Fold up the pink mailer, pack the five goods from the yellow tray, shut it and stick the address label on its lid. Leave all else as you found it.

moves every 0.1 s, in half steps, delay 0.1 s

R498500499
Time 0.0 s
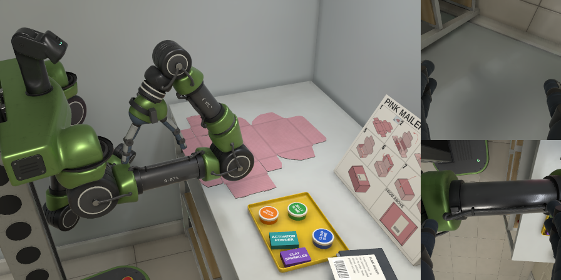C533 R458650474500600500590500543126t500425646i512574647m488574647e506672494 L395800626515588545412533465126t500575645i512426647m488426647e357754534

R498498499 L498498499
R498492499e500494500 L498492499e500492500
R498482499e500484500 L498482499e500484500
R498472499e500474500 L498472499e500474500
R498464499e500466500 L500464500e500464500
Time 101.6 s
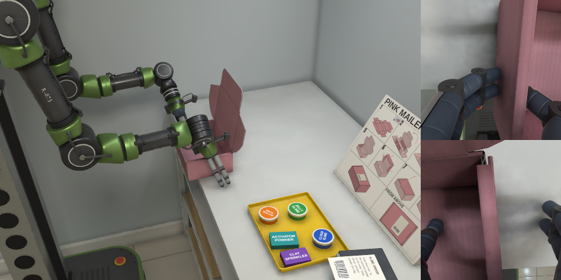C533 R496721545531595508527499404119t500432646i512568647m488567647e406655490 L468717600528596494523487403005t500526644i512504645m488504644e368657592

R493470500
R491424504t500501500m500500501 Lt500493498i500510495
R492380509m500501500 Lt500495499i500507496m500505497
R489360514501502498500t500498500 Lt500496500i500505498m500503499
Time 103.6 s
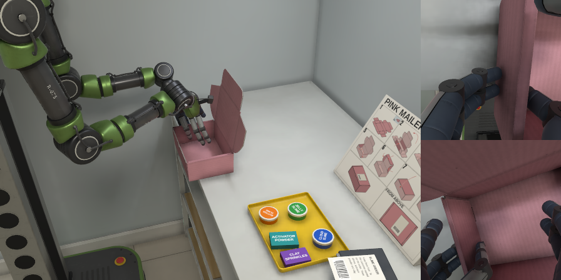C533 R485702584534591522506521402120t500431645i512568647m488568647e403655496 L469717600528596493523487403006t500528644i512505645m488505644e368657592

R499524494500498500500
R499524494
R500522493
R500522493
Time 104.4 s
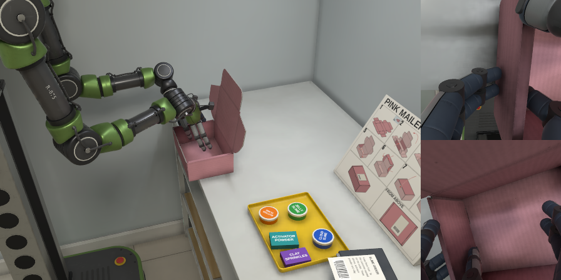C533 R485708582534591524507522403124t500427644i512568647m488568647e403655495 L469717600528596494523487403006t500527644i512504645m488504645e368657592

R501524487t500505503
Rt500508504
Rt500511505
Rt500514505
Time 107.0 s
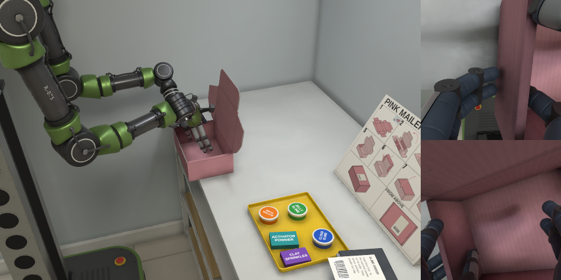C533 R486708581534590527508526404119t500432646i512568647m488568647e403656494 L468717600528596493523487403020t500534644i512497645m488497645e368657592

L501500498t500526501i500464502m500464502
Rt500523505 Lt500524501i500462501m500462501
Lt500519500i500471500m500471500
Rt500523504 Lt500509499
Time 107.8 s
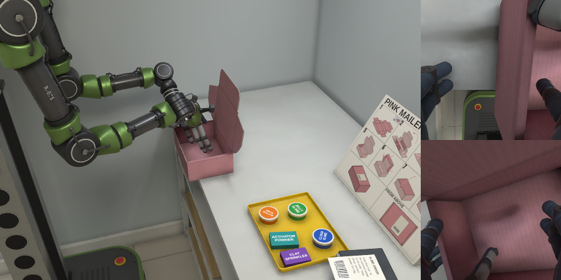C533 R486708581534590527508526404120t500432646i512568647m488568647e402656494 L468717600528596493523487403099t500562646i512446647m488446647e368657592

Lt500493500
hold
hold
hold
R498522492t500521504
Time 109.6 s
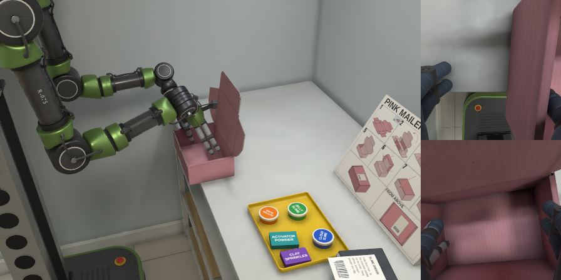C533 R492697553543588518524508403120t500431646i512568647m488568647e397657487 L471718600532595497523489403094t500556646i512445647m488445647e368657591

R533524393488492474500 L542504500517494476500
R534554422492494479500 L545504500520494475500
R534584455 L545504500520494475500
R532608482 L545504500520494475500
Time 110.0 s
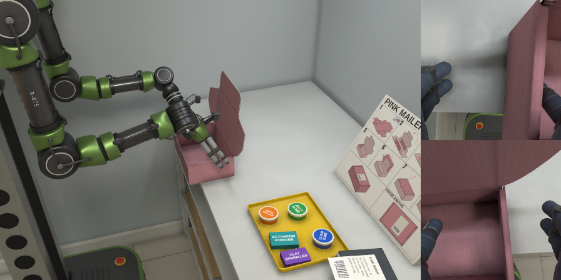C533 R497703542551584516528501404120t500431646i512568647m488568647e393657484 L478718600543590506525495403094t500556646i512445647m488445647e367657591

R530614497 L542504500519494477500
R520586503 L531502500513496482500
hold
L506498499504498493500
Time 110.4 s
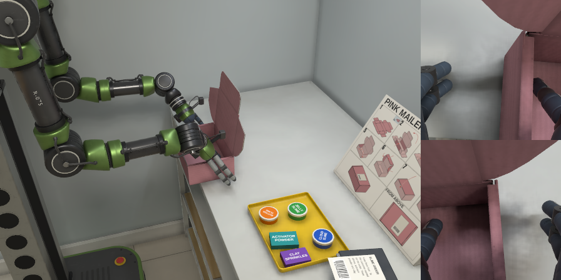C533 R501718541552584515528501404120t500431646i512568647m488568647e397657485 L484719600551585514527500404094t500556646i512445647m488445647e367657591

hold
R498500499
L498500499500500500500
R501500498 L501500498
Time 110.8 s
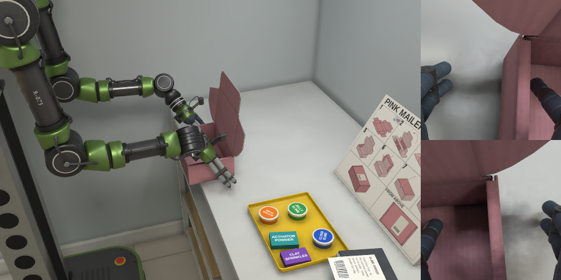C533 R501718541552584515528501404120t500431646i512568647m488568647e397657485 L484718600552584515528500404094t500556646i512445647m488445647e366657591

R511502493 L511502493
R525504487 L525504487
R535504482 L535504482
R542504481 L544504482
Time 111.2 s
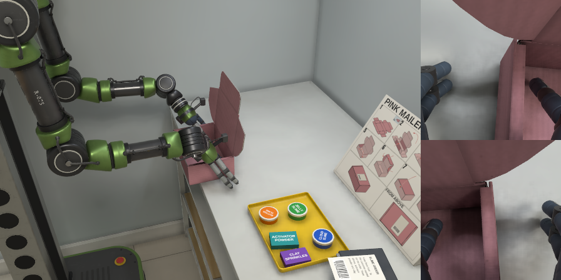C533 R505719540552584516528501404120t500431646i512568647m488568647e399657486 L487719598552584515528500404094t500556646i512445647m488445647e369657591

R552502492 L552502492
R561500504 L561500504
R569498514 L568500516
R572498521 L572498521
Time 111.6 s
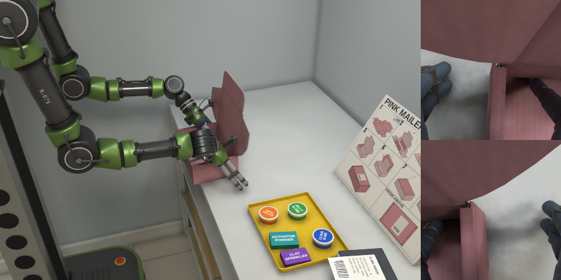C533 R514719540552584516528501404121t500431646i512568647m488568647e408655488 L497720599552584515527500404094t500556646i512445647m488445647e378656592

R573498522 L573498522
R573498522 L573498522
R573498522 L573498522
R566494519 L566496519
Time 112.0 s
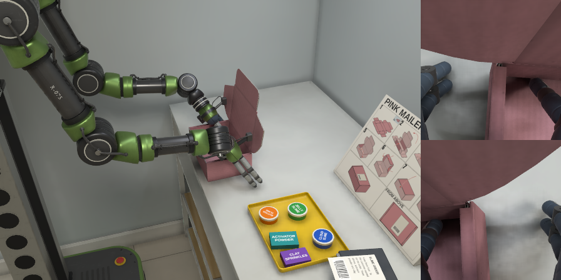C533 R524720543552584516528501404121t500431646i512568647m488568647e420652492 L507720602552584515527500404094t500556646i512445647m488445647e390653595

R528488508 L527488510
R484474495 L484472495
R455442486 L453438488
R445404483 L442402483
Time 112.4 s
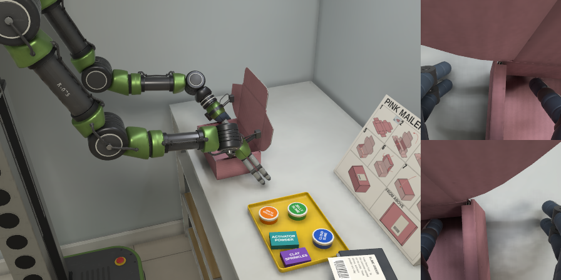C533 R525715543552584516528501404121t500431646i512568647m488568647e421651492 L508715602552584515527500404094t500556646i512445647m488445647e391653595

R447378484 L446372485
R449368480 L445364490
R446374466498500503500 L431374505499500506500
R435386448498500508500 L413388519496500510500
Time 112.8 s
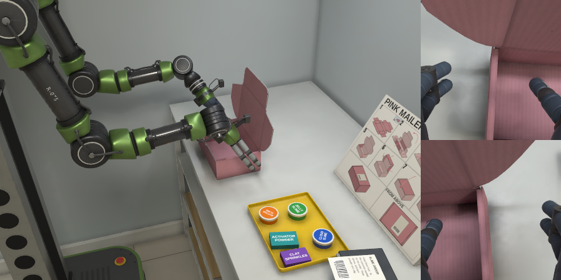C533 R518697541552584516528501404121t500431646i512568647m488568647e411654489 L500697601552584515527500404094t500556646i512445647m488445647e382655593

R424400429494500513500 L394404535496500514500
R418416419495500516500 L386420540496500514500
R436442437 L410444532
R460468461 L445468520
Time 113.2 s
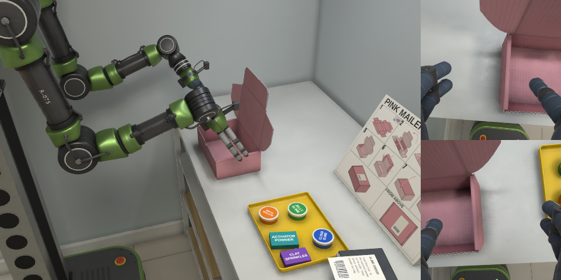C533 R507684530547587514528501404121t500431646i512568647m488568647e404656486 L485684606547587513527500404094t500556646i512445647m488445647e373656593

L478488510500500504500
hold
hold
hold
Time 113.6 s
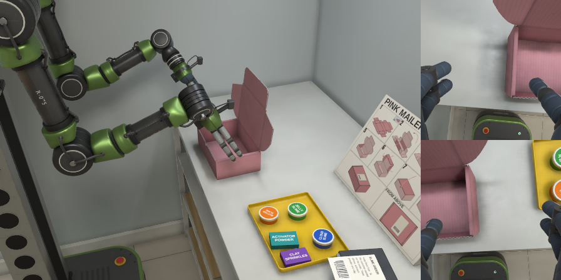C533 R505682528545588514528501404121t500431646i512568647m488568647e403656486 L482683607545588513527500404094t500556646i512445647m488445647e372657593

R497498498
hold
R497498498 L496498500
R495496497 L496498500
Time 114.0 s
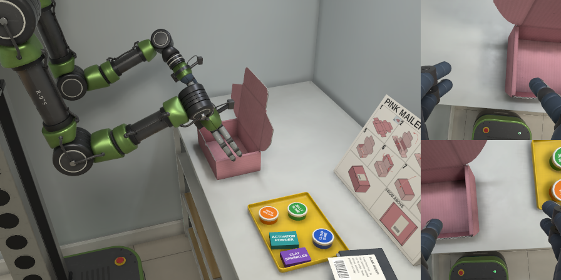C533 R505682528545588514528501404121t500431646i512568647m488568647e403656486 L482682607545588513527500404094t500556646i512445647m488445647e372657593

R495496497 L496498500
hold
R497498498
hold
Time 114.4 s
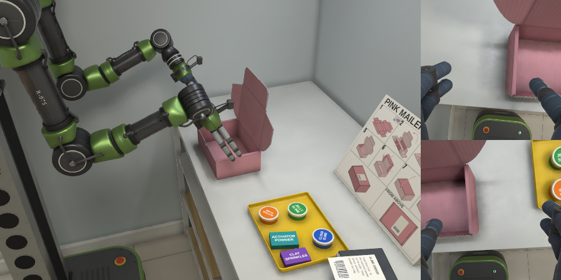C533 R504682527545588514528501404121t500431646i512568647m488568647e403656485 L481682607545588513527500404094t500556646i512445647m488445647e372657593

hold
R498502499 L498500499
R498512499e502514501 L498512499e502514501
R498528499e502530501 L498528499e502530501
R498548499e500546500 L498548499e500546500
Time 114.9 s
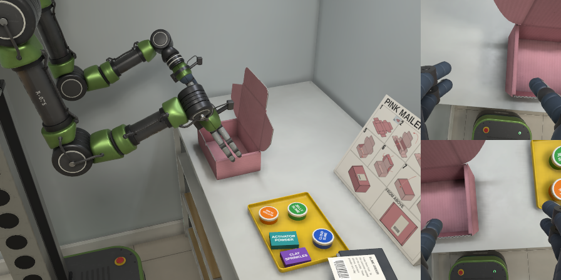C533 R504684527545588514528501404121t500431646i512568647m488568647e403658485 L481684607545588513527500404094t500556646i512445647m488445647e372658593

R498560499e500554500 L498560499e500554500
R498562499e500558500 L498562499e500558500
R498554499e502558501 L497556501e502558501
R497538501e503548502 L497538501e503548502
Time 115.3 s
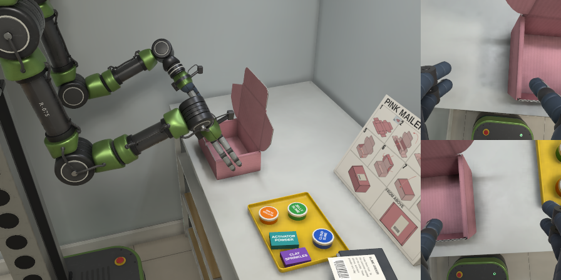C533 R504693527545588514528501404121t500431646i512568647m488568647e402666485 L481693607545588513527500404094t500556646i512445647m488445647e372667593

hold
hold
hold
R498500499
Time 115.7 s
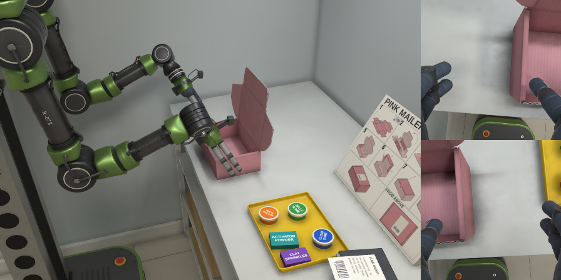C533 R504696527545588514528501404121t500431646i512568647m488568647e403670485 L481696607545588513527500404094t500556646i512445647m488445647e372670593

L498500499
hold
Rt500501500i500499500 Lt500501500i500499500m500499500
R512492477t500509500i500491500m500491500 L495494504t500509500i500490500m500490500
R530482443500500496500t500512500i500488500m500489500 L492486509499498502500t500513500i500487500m500487500
R550472411t500511500i500489500m500489500 L488478516
R562468392501500494500t500511500i500489500m500490500 L486472519
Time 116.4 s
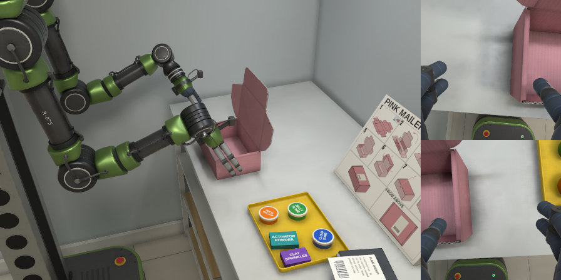C533 R507694523546588514528500404101t500441646i512559647m488559647e405670485 L481695608545588513528500404114t500566646i512435647m488435647e372670593

R566466386501500494500t500511500i500489500m500489500 L485470521500500504500
R568464382501500491500t500501500i500499500m500500499 L486470522
R568462382501500491500t500511500i500492500m500492500 L486470522
R568462382t500503500i500497500m500497500 L486470522499498502500
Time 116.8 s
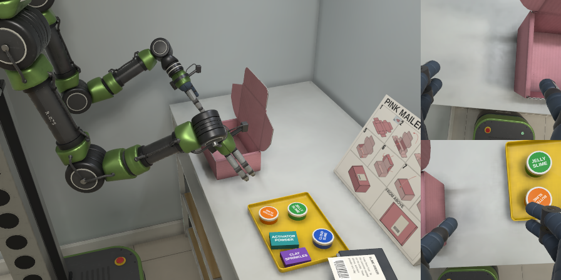C533 R517689506549586515528500404085t500449646i512550647m488551647e414668482 L479691611543589513528500404120t500569646i512432647m488432647e374670594

R567462384500500493500m500495500 L485470521498498503500
R567462384500500493500t500510499i500491500m500491500 L485470521
R567464384501500491500t500499500i500500499m500499500 L485470521
R567462384502502492500i500501500 L485470521501500503500
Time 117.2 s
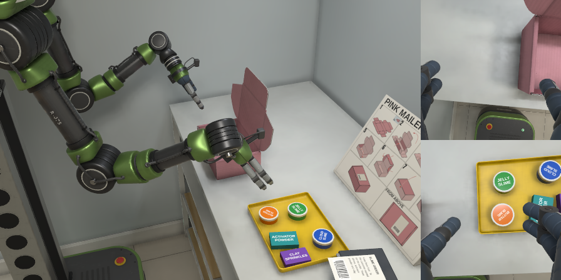C533 R528684488552584515528500404068t500458646i512543647m488543647e425664476 L477686615542590512529500404120t500569646i512432647m488432647e375670595

R553470403501502494500t500494500i500504500 L487474518501500503500
R533478438
hold
hold
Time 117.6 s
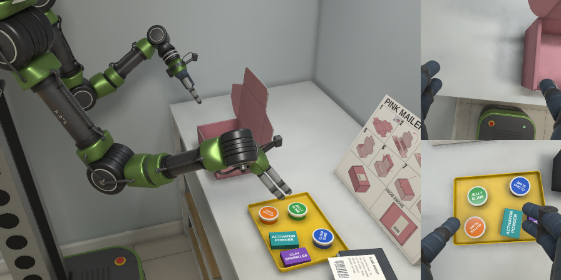C533 R536679474555582516528500404076t500453646i512546647m488546647e432660470 L475683617541590512528500404120t500569646i512432647m488432647e376670596

hold
R498498499
hold
hold
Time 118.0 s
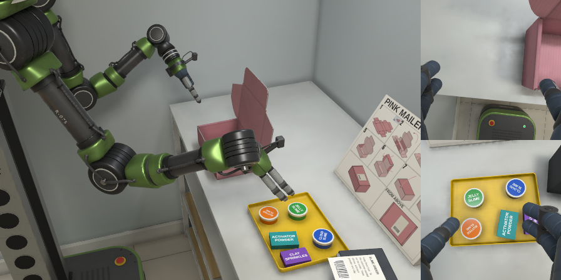C533 R537679473555582516528500404076t500453646i512546647m488546647e432660470 L475683617541591512529500404120t500569646i512432647m488432647e376670596

L499500502
R499498502
L499500502
hold
R499498502
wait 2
R497502505499500502500t500501500i500499500m500499500
R492526521496502510500t500503500i500498500m500498500
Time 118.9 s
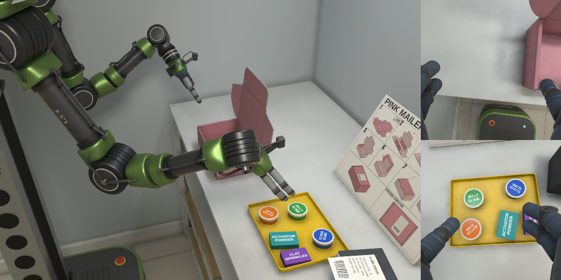C533 R537680473555582515528500404076t500453646i512545647m488546647e432660470 L476683617541591512529500404120t500569646i512432647m488432647e377670596

R486552538496506518500t500511499i500492499m500492499
R482574552494510525500t500504500i500497500m500497500
R480584558494510529500t500499500i500501500m500501500
R478590562493512531500m500503500
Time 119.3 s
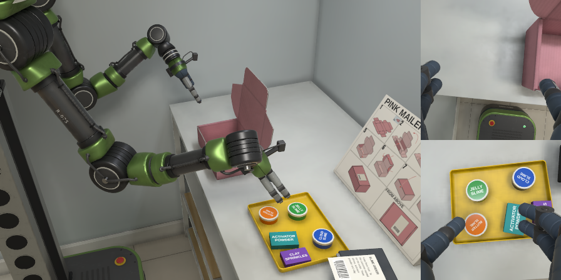C533 R535689480546588511524500403067t500458645i512542646m488542647e431661474 L476683617541591512529500404120t500569646i512432647m488432647e377670596

R479586560491510530500t500497500i500502500
R484562544494508522500
R489534526
hold
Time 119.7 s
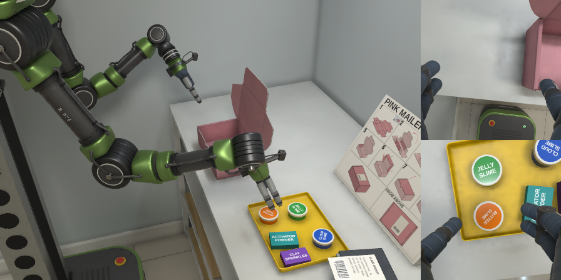C533 R532700487534594506519500402071t500456645i512543647m488544646e432661477 L476683617541591512529500404120t500569646i512432647m488432647e377670596

hold
R497500501
hold
R500506500
R497540501
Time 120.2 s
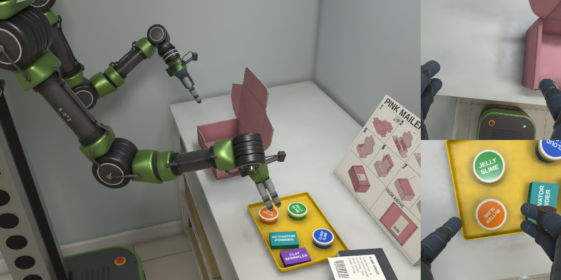C533 R532701487533594506519500402071t500456645i512543647m488544646e432661477 L475683617541591512529500404120t500569646i512432647m488432647e377670596

R496574502
R496588502
R496580502
R497564501
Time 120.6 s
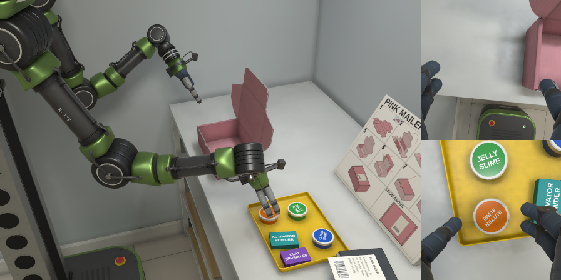C533 R532711488533594506519500402071t500456645i512543647m488544646e431661477 L475683617541591512529500404120t500569646i512432647m488432647e377670596

R497552501
R497534501
hold
hold
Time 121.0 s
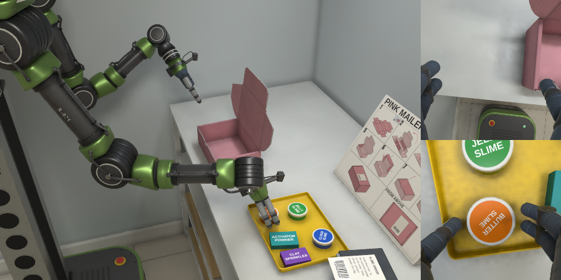C533 R532719488533594506519500402071t500456645i512543647m488544646e431661477 L476683617541591512529500404120t500569646i512432647m488432647e377670596

hold
R498500499
hold
Rt500504500i500496500m500496500
Rt500505500i500495500m500495500
Rt500505500i500495500m500495500
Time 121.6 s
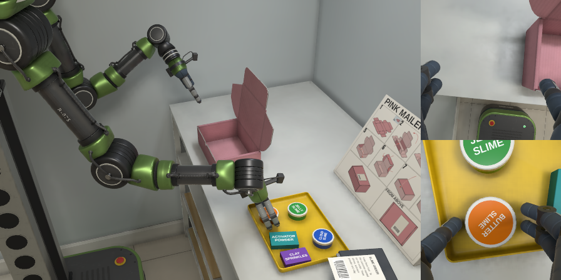C533 R532720488534594506519499402068t500457645i512542647m488543646e431661477 L475683617541591512529500404120t500569646i512432647m488432647e377670596

Rt500505500i500495500m500495500
Rt500505500i500495500m500495500
Rt500505500i500495500m500495500
Rt500505500i500495500m500495500
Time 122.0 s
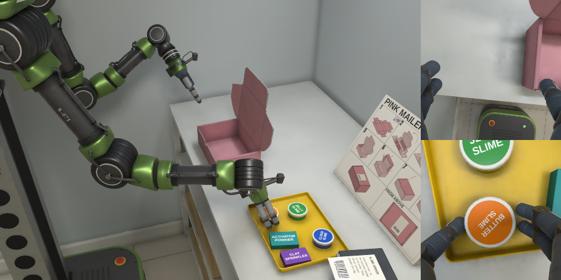C533 R532720488533594506519499402057t500463645i512536647m488539646e431661477 L475683617541591512529500404120t500569646i512432647m488432647e377670596

Rt500505500i500495500m500495500
Rt500499500i500501500
Rt500499500i500501500m500495501
hold
Rm500495500
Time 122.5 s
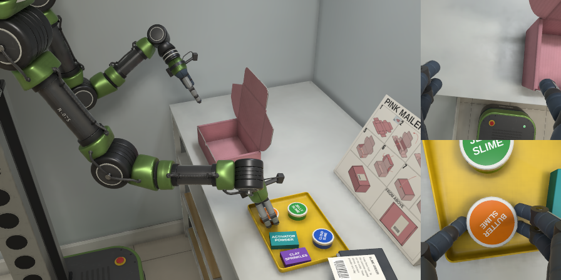C533 R532720488534594506519499402054t500464646i512536647m488535646e431661477 L475683617541591512529500404120t500569646i512432647m488432647e377670596

Rm500495500
Rm500495500
Rt500504500i500497500m500498500
Rt500511498i500492499m500493499
Rt500517496i500487498m500488498
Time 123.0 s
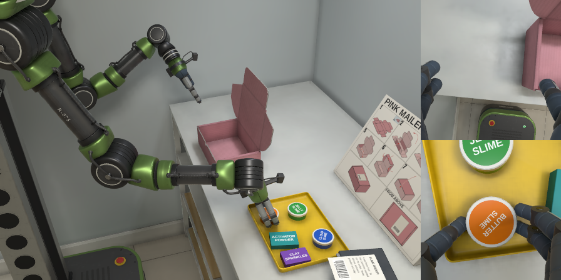C533 R532719488534594506519499402052t500465646i512535647m488533647e431661477 L475683617541591512529500404120t500569646i512432647m488432647e377670596

Rt500517495i500486497m500485497
R497500501t500517496i500484497m500483497
Rt500516496m500483496
hold
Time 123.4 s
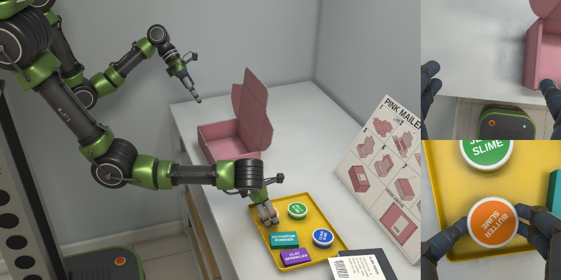C533 R532720488534594506519499402048t500469645i512535647m488533647e431661477 L475683617541591512529500404120t500569646i512432647m488432647e377670596

hold
R497498501
R497486501
R497468501
R500434500
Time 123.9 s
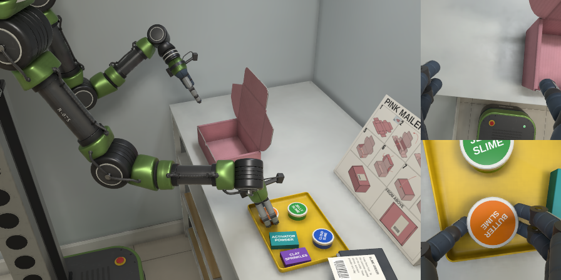C533 R532718488533594506519500402048t500469645i512534647m488533646e431661477 L476683617541591512529500404120t500569646i512432647m488432647e377670596

R500410500
R498420499
R497448501
hold
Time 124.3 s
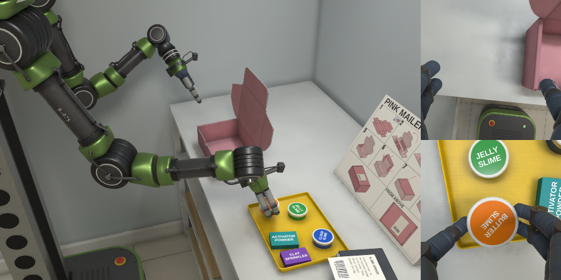C533 R532707488534594506519500402048t500469645i512534647m488533646e431661477 L475683617541591512529500404120t500569646i512432647m488432647e377670596

hold
hold
hold
R484480537500490500500
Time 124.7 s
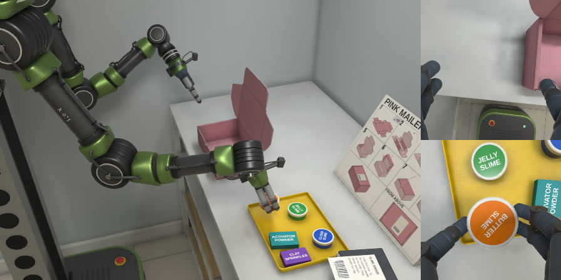C533 R532706488533594506519500402048t500469645i512534647m488533646e431661477 L476683617541591512529500404120t500569646i512432647m488432647e377670596

R471464574500480500500
R457458608500468500500
R451460625500460500500
R449466633500456500500
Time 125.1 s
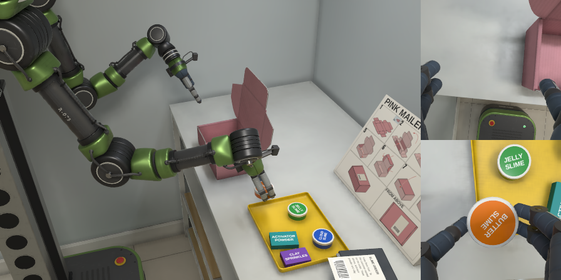C533 R526700504532594511535499406048t500469645i512534647m488533646e429662481 L475683617541591512529500404120t500569646i512432647m488432647e377670596

R449468636500454500500
R453472638502458501500
R457476638502464501500
R462482641502474501500
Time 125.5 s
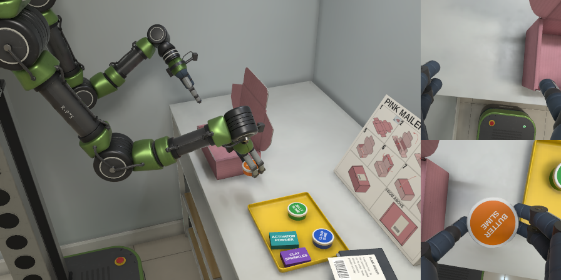C533 R519696525529594518554500416048t500469645i512534647m488533646e429662487 L476683617541591512529500404120t500569646i512432647m488432647e377670596

R468488643500482500500
R472494645
R475498647
R477500648
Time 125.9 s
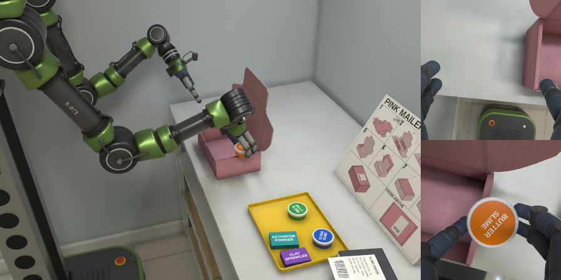C533 R516696545528594519559499419048t500469645i512534647m488533646e430661495 L476683617541591512529500404120t500569646i512432647m488432647e377670596

R480500647
R478502646
R479504645
R480518636
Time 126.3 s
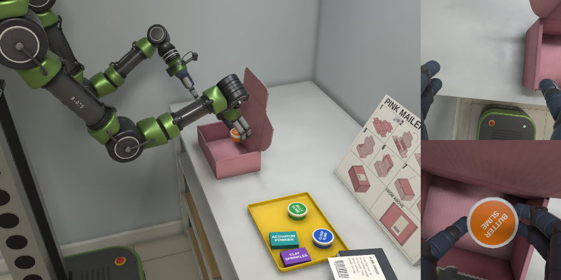C533 R513696568527594519559499419048t500469645i512534647m488533646e432658504 L475683618541591512529500404120t500569646i512432647m488432647e377670596

R482538621
R485568589
R490590555
R494598525
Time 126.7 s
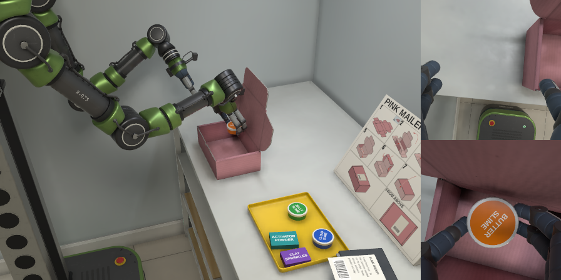C533 R511705584527594519559499419048t500469645i512534647m488533646e434655512 L475683618541591512529500404120t500569646i512432647m488432647e377670596

R497594505 L499498497
R497578498t500515497i500484496
R497558498
R497534498
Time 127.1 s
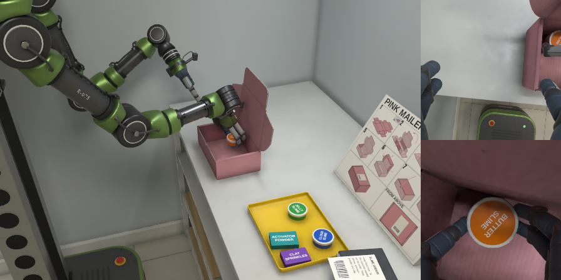C533 R511718585527594519559499419048t500468645i512534646m488532646e434654512 L476683618541591512529500404120t500569646i512432647m488432647e377670596

hold
R499504497
hold
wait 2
Rt500508499i500493499m500493499
